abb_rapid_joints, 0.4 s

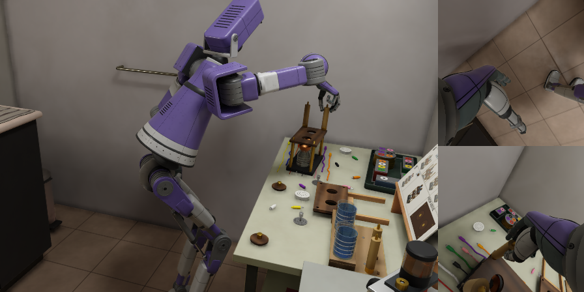R joints 131 13 -102 76 67 -86 95, 635 -35 1013, 0 0 -100, 86 -51 0, 25, tips 12 25 125, 24 64 126, 5 64 125, -11 43 56. L joints -4 24 13 63 44 -59 19, 17 366 485, -53 -61 -59, -30 -52 80, 96, tips 15 12 123, 21 -106 124, 4 -106 125, -13 -107 122. Torso joints 407. Base. Camera -554 -1482 1512, 38 85 -37, 92 -39 5
T_ROB_R: MoveAbsJ [130.8,12.7,-102.4,76.1,67.2,-86.4,95.1], vmax, fine, tool0;
T_ROB_R: g_MoveTo 24.8;
T_ROB_R: Set_thumb [11.7,24.5,124.8];
T_ROB_R: Set_index [24.1,64.1,125.8];
T_ROB_R: Set_middle [5.3,64.5,125.4];
T_ROB_R: Set_ring [-10.8,43.0,55.6];
T_ROB_L: MoveAbsJ [-4.4,23.7,13.2,63.0,43.5,-58.8,19.4], vmax, fine, tool0;
T_ROB_L: g_MoveTo 96.0;
T_ROB_L: Set_thumb [15.0,12.0,123.1];
T_ROB_L: Set_index [21.1,-105.7,124.2];
T_ROB_L: Set_middle [4.0,-106.2,125.3];
T_ROB_L: Set_ring [-12.5,-106.9,121.5];
Set_torso [407.1];
Set_base [0.0,0.0,0.0];

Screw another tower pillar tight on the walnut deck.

T_ROB_R: MoveAbsJ [128.0,26.6,-97.9,84.5,72.6,-60.5,47.8], vmax, fine, tool0;
T_ROB_R: g_MoveTo 33.1;
T_ROB_R: Set_thumb [14.2,22.8,124.8];
T_ROB_R: Set_index [24.0,71.6,125.8];
T_ROB_R: Set_middle [6.3,70.5,125.5];
T_ROB_R: Set_ring [-9.7,40.3,64.8];
T_ROB_L: MoveAbsJ [-4.4,23.7,13.2,62.9,43.5,-58.8,19.4], vmax, fine, tool0;
Set_base [-0.1,0.0,0.0];
